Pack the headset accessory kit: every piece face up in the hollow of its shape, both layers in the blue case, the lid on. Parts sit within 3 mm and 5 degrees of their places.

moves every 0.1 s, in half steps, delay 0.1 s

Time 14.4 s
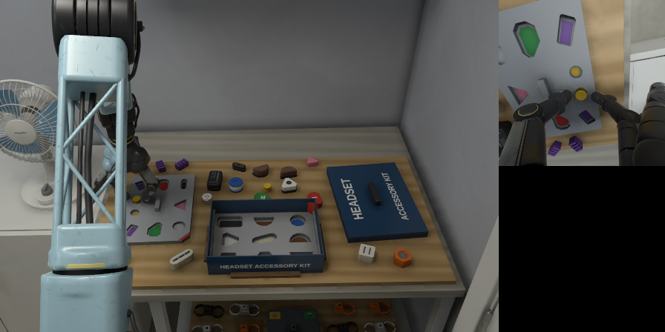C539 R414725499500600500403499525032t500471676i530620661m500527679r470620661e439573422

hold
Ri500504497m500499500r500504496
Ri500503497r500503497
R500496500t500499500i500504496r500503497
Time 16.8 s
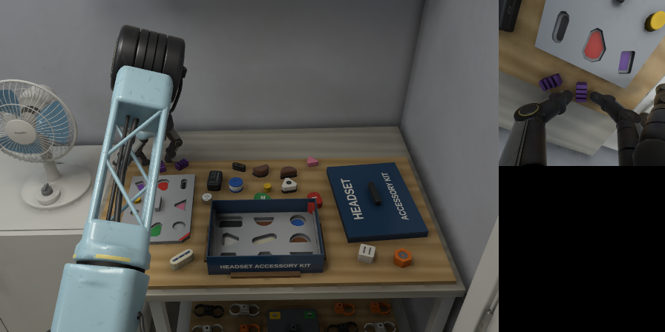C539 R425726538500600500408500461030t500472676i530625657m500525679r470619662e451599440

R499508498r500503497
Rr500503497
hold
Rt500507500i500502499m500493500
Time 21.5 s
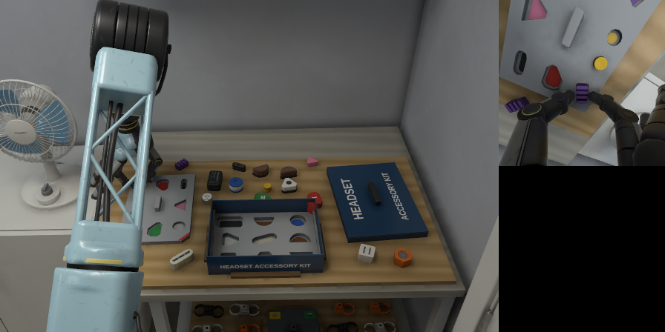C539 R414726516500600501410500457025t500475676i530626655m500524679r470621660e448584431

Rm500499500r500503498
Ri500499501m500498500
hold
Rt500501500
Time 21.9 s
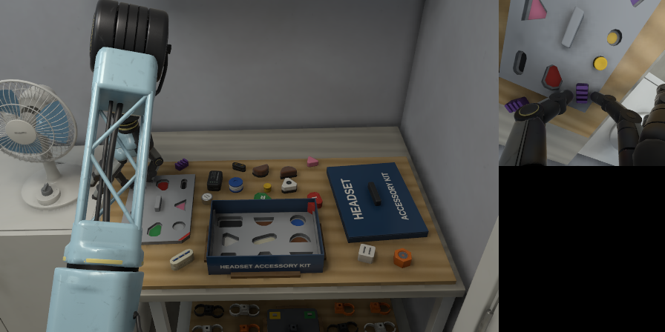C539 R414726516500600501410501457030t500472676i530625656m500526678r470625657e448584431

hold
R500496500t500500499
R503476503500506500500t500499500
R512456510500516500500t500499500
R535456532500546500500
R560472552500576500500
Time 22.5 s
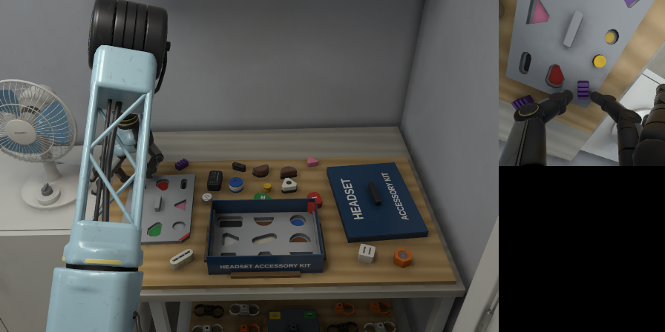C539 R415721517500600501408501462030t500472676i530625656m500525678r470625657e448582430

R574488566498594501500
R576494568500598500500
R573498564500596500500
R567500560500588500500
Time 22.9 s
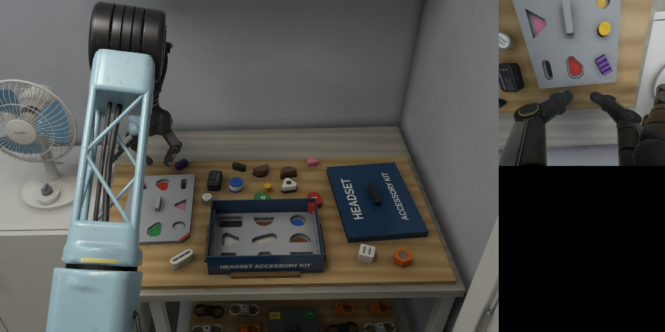C539 R429717529500600500403500522030t500472676i530625656m500525678r470625657e447586432

R554504548500568500500
R538504533502546499500
R516502515502524499500
R504500505
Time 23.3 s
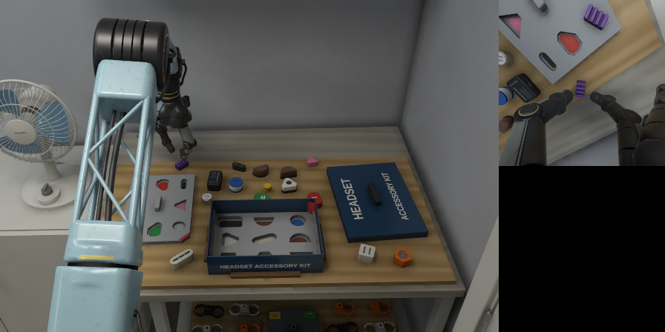C539 R440717539500600500426500567030t500472676i530625656m500525678r470624657e447593437

hold
hold
R501524497
R501546497500502500500
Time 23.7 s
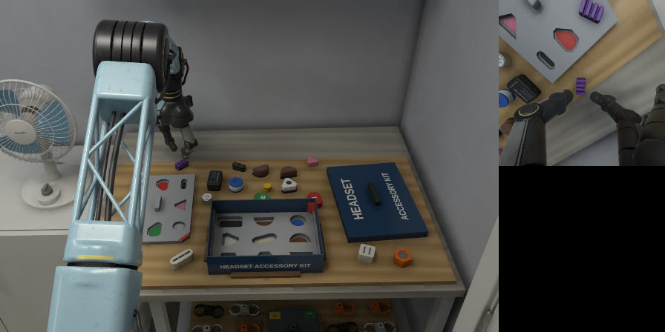C539 R441717540500600500429500570030t500472676i530625656m500525678r470625657e446594437

R501556497
R500542500
R500522500
R500508500
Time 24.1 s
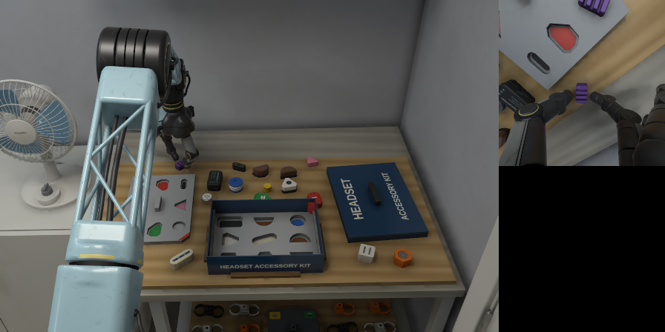C539 R441727539500600500429500571030t500472676i530625656m500525678r470625657e446598440

hold
hold
Rt500507500i500501499m500493500r500502498
hold
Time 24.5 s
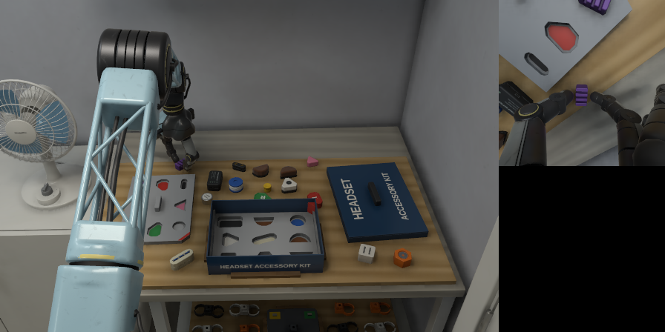C539 R441728539500600500429500571030t500472676i530625656m500525678r470624657e446599440

Rm500493500
hold
Rt500504500m500493499
Rt500505499m500490497
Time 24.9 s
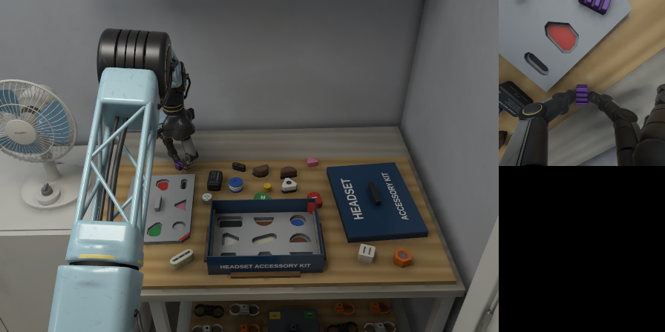C539 R441728539500600500429500571019t500478676i530626656m500520679r470626655e446599440

Rt500507499m500489497
Rt500508498m500488496
Rt500509497
Rt500510495
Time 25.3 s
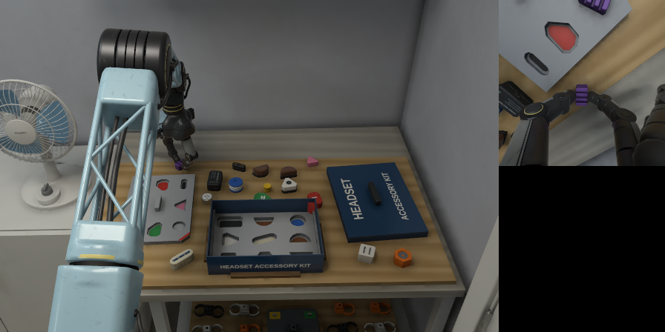C539 R441728539500600500429500571017t500478677i530626656m500519679r470626655e446599440

hold
hold
R500480500
R498460494500498500500
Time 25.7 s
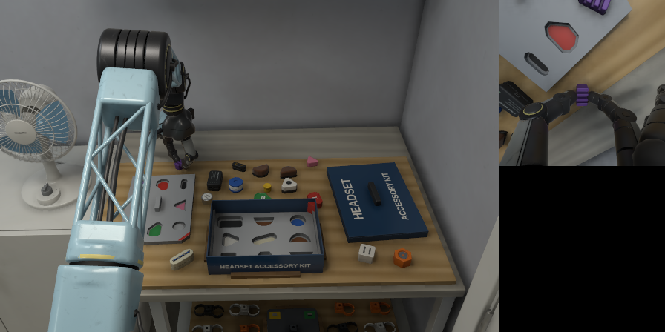C539 R441728539500600500429500571017t500480675i530626656m500520679r470626655e446599440

R488448468502494499500
R476454436500490500500
R465468411500488500500
R459486396500486500500
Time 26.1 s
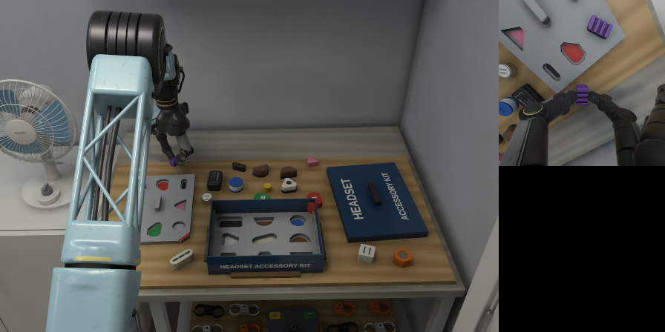C539 R438718531500600501426499567016t500480675i530626656m500520679r470626655e446589434

R456496388500484500500
R458496388498482501500
R458496388499484503500
R458496388499484503500
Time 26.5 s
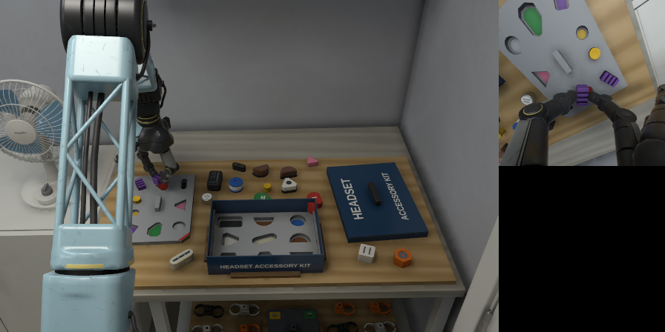C539 R429717508500600502418499558016t500480675i530626656m500520679r470626655e443573422

R458496388498484501500
R459496389498484501500
R460498398498484501500
R466496408498486501500
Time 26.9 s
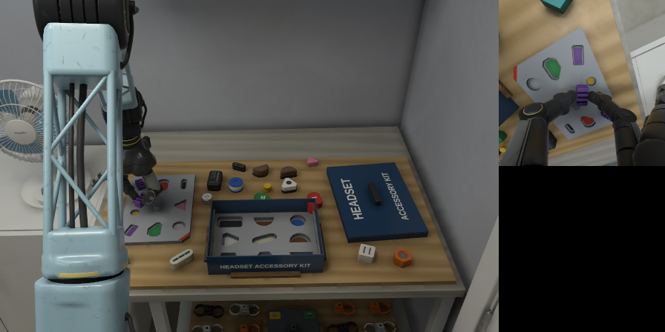C539 R420717485499600502412498548016t500480675i530626656m500520679r470626655e441562411

R473496429498490501500
R482498453498494501500
R491500476498496501500
hold
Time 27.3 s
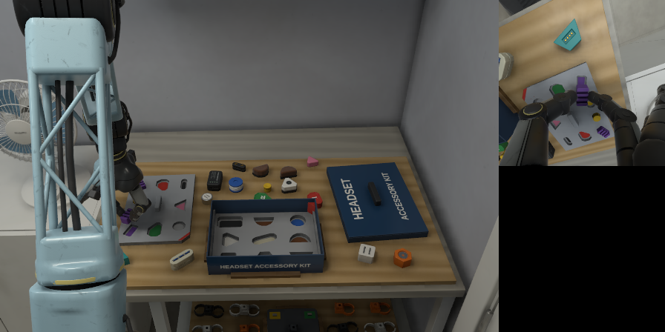C539 R415716472498600502409498542016t500480675i530626656m500520679r470626655e439555403

hold
hold
hold
R500514500501500502500
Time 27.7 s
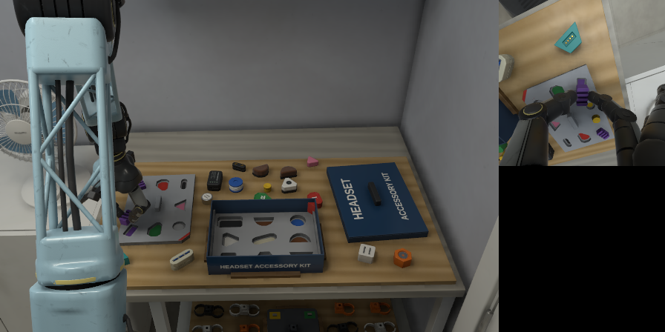C539 R415716471498600501409498542016t500480675i530626656m500520679r470626655e439555403

R500530500501502502500
R500538500
R500534500
R502526499501500502500
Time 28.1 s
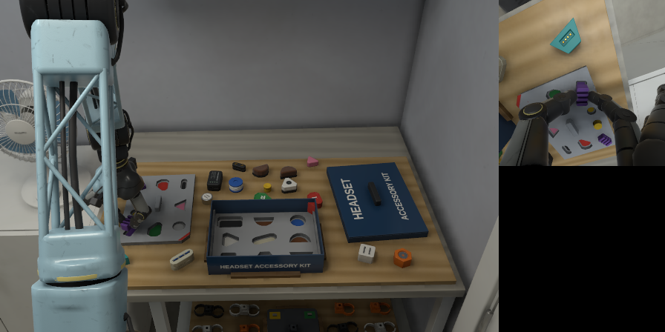C539 R415722471497600502410497542016t500480675i530626656m500520679r470626655e439558406

R502520499
R501510502
hold
R500500500
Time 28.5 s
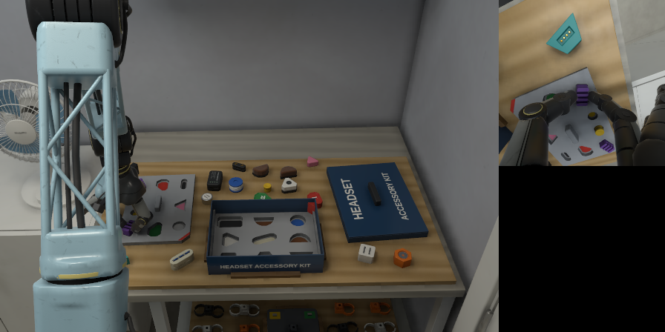C539 R415725472496600502410496542016t500480675i530626656m500520679r470626655e439560409

hold
Rt500499501m500497499
Rt500500501m500499500
Rt500500499m500500499
Rt500500499m500500499
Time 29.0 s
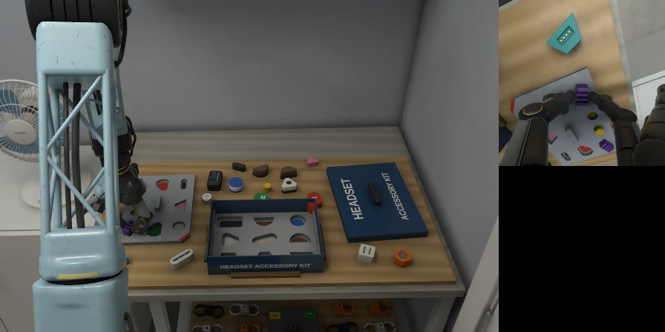C539 R415725471496600502410496542019t500478676i530626656m500521680r470626655e439560409

Rm500501500
Rt500499500
Rt500497500m500503500
Rt500494500m500506499
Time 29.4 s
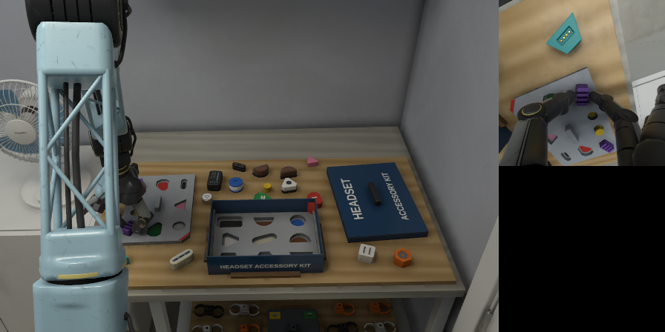C539 R415725471496600502410496542021t500478675i530626656m500522680r470626655e439560409

Ri500499501m500504499r500499501
Rm500502499
Rt500499500m500499499
Rr500499501
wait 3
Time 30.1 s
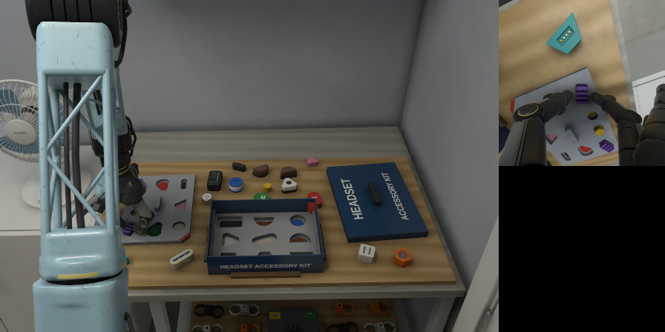C539 R415725471496600502410496542029t500473675i530625656m500525678r470625657e439560409

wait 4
R502476493501494502500
R503456486501484504500
R507460472504468509500e536472459
R509482460503454514500e544482469
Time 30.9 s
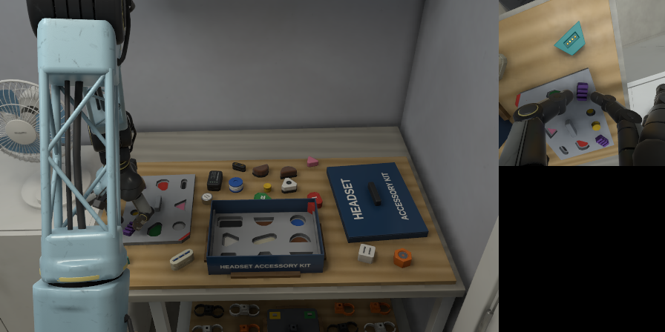C539 R415720470494600503407494535029t500473675i530625656m500525678r470625657e441557406

R509494456504448516500e548488475
R511494455502448516500e551492483
R511496455499448515500e549496488
R512500457497446516500e555504494
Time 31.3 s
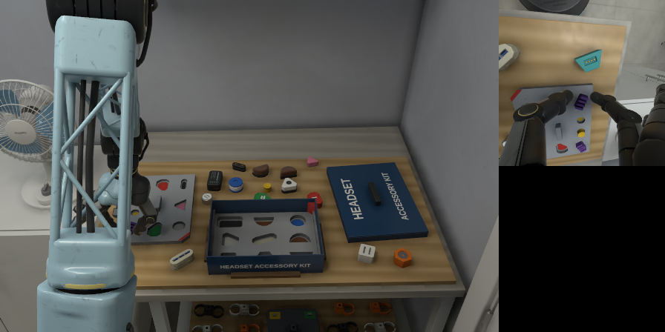C539 R417718460483599501401483499029t500473675i530625656m500525678r470625657e450554400

R511506460496452517500
R509514467496462512500
R505516479496474508500
hold
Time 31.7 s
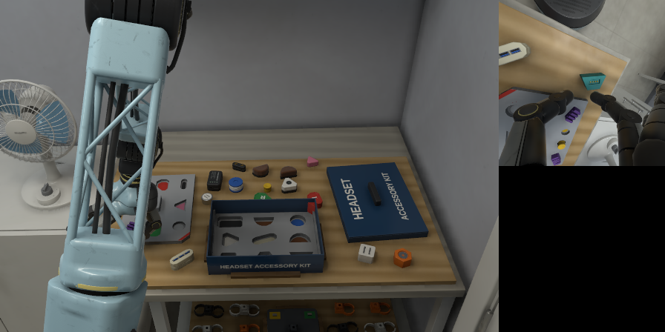C539 R419720453476597492408474469029t500473675i530625656m500525678r470625657e461556400

R499502498499498503500
hold
hold
Rt500512499i500501499m500509501r500501499
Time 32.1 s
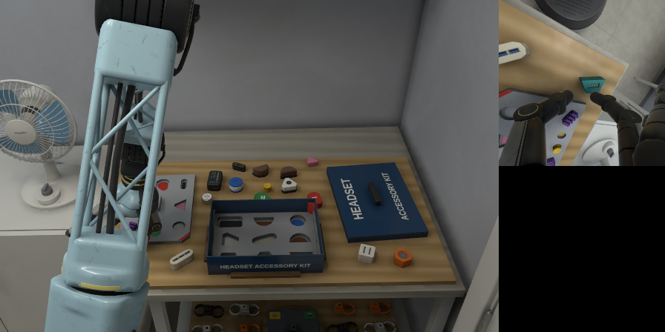C539 R419720452474596491410473466029t500473675i530625656m500525678r470625657e464557401

Rt500516496m500512502
Rt500516495m500512502
Rt500516495m500512502r500501499
Rt500514495m500512501
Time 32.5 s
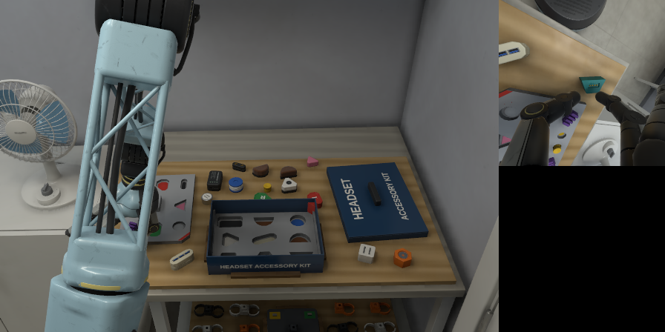C539 R419720452474596491410473467026t500487672i530626656m500537680r470626656e464557401

Rt500513496m500513501
Rt500510496m500513500
Rt500506498m500513500
Rm500511499
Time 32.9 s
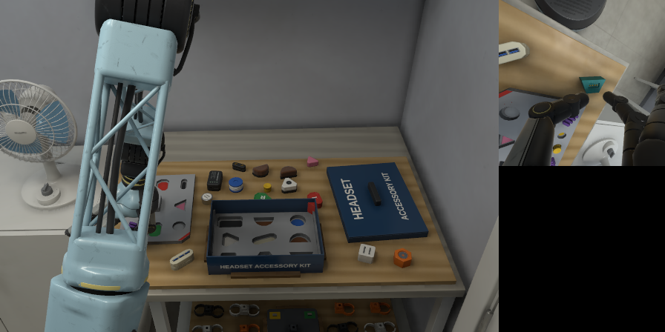C539 R419720452474596491410473467028t500501667i530626656m500553681r470626655e464557401

Rm500510499
Rm500509498
Rm500509498
R500504500m500507498
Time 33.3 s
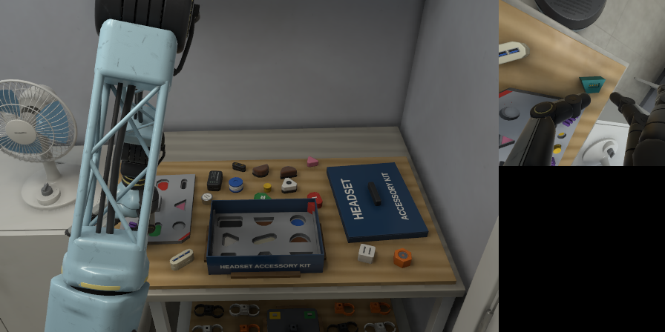C539 R419720452474596491410473467038t500503667i530626656m500565680r470626655e464557401

R502526499
R502546499
R502552499
R500542500
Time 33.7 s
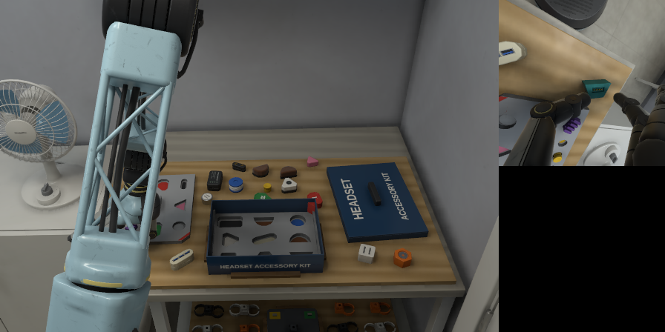C539 R419727452474596490410473467044t500503667i530626656m500570678r470626655e465560405

R500524500
R500508500
hold
hold
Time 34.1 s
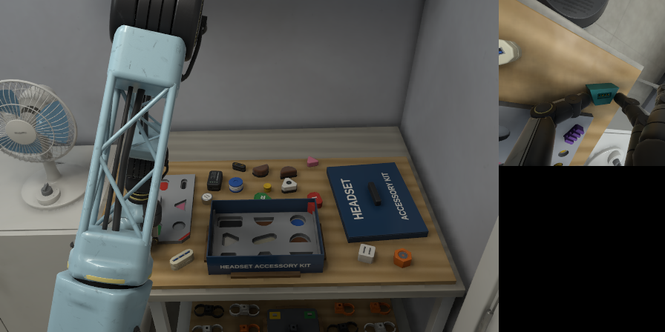C539 R419731452474596491410473467044t500503667i530626656m500570678r470626655e465564409

Rt500507495m500493500
hold
Rm500494500
Rm500496500
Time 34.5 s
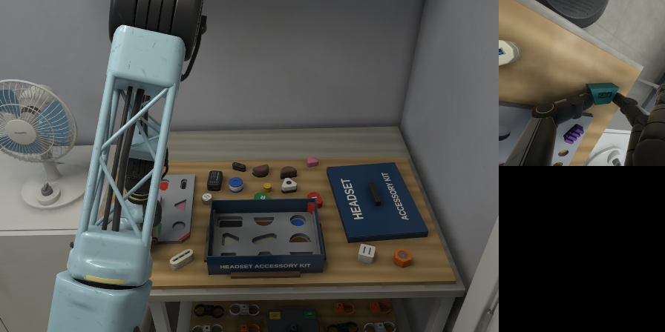C539 R419731452474596491410473467034t500508663i530626656m500565678r470626655e465564409

Rt500502499m500494500
Rt500501500m500491500
Rt500501501m500490500
Rt500501502m500489501
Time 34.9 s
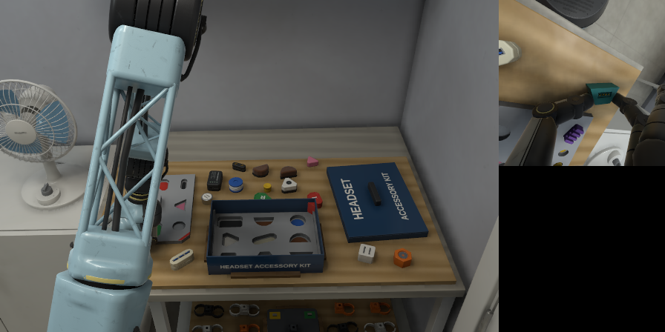C539 R419731452474596491410473467032t500508664i530626656m500564678r470626655e465564409

Rm500489501
Rm500490501
hold
hold
R502478499
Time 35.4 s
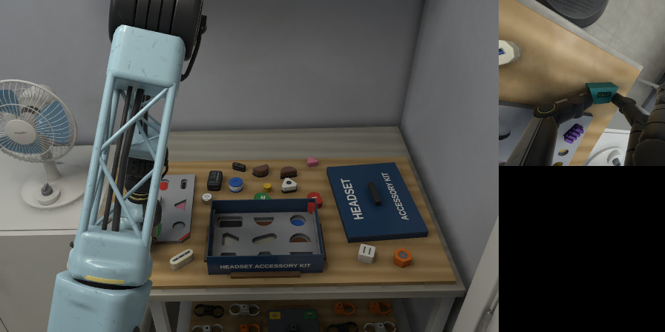C539 R419731452474596491410473467032t500508666i530626656m500563678r470626655e465563409

R507456497499506498500
R532440494500532496500
R557442492502562493500
R579454490501582491500
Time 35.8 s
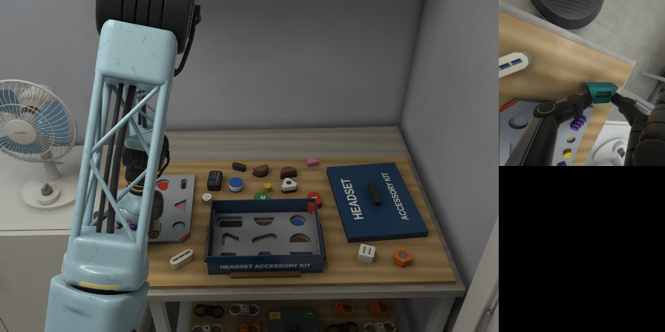C539 R423722451475597495405475480032t500507667i530626656m500562678r470626655e464558401

R587466487498592490500
R589474488496594491500
R589476488497594491500
R590478490495596493500
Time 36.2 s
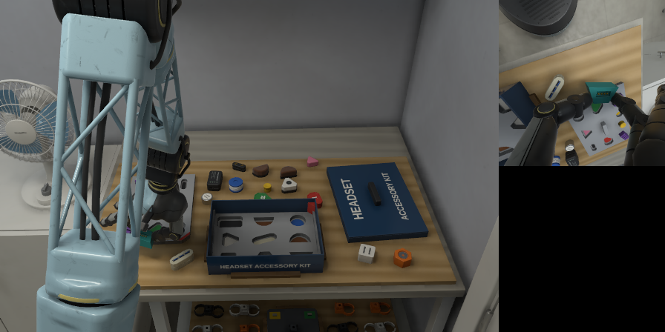C539 R441715449483598508412481543032t500507667i530626656m500562678r470626655e459547387

R588480491495596493500
R588482491496594495500
R586484491497594497500
R588488491497596499500e464494494
